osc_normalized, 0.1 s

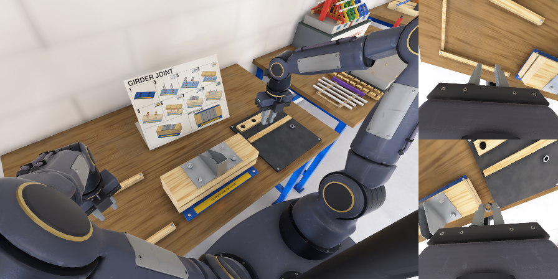R 412 -268 195, 0 -1 -100, -25 -97 1, 18. L 376 325 171, 0 0 -100, 35 -94 0, 29. Base. Camera 33 234 760, 54 -36 -76, -52 -85 3

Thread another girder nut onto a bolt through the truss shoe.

[-0.021, 0.182, -0.004, 0.002, 0.010, 0.177, 1.00, 0.000, 0.000, 0.000, 0.000, 0.000, 0.000, 0.47, 0.000, 0.000, 0.000]
